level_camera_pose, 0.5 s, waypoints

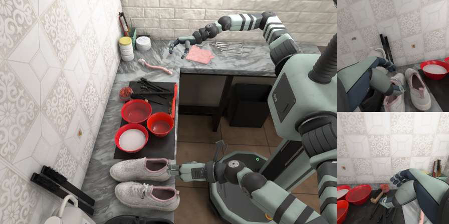R 42 676 908, -45 59 -67, -88 -18 44, 52, tips 12 7 105, 18 71 106, 3 72 105, -10 72 102. L 35 718 334, -44 75 49, 89 30 34, 51, tips 12 -8 104, 20 -71 105, 5 -72 105, -8 -34 55. Camera 1684, 0 78 62, 100 0 0
R511669477455559433412482544052t500500500i500500500m500500500r500500500 L509680333456575549589530534051t500500500i500500500m500500500r500500500

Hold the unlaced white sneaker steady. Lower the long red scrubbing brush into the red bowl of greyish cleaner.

R516709493476589461403475503052i500499500 L502696351452588501588548502052
